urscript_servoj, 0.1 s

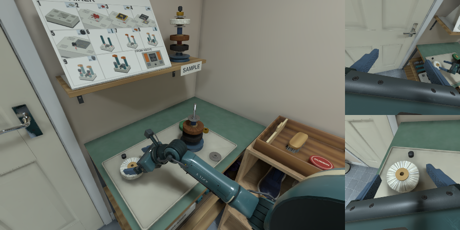R joints 20 24 -27 103 -140 55 -10, 549 -98 74, 63 52 -58, 64 -77 0, 110. L joints 151 -11 98 128 91 92 -118, 355 430 428, 86 -16 -48, -16 -99 5, 110. Torso joints 402. Base. Head -27 32. Camera 110 -40 552, 76 -38 -53, -45 -89 0
servoj([0.3466, 0.4177, -0.4644, 1.7975, -2.4510, 0.9565, -0.1686]) # right
rq_move(0) # right
servoj([2.6331, -0.1951, 1.7049, 2.2292, 1.5844, 1.6121, -2.0646]) # left
rq_move(0) # left
set_torso([0.402])
set_base([0.000, 0.000, 0.0000])
set_head([-0.4642, 0.5634])

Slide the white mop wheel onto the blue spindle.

servoj([0.3635, 0.4010, -0.4805, 1.7691, -2.4467, 0.9482, -0.1833]) # right
set_base([0.000, 0.000, 0.0004])
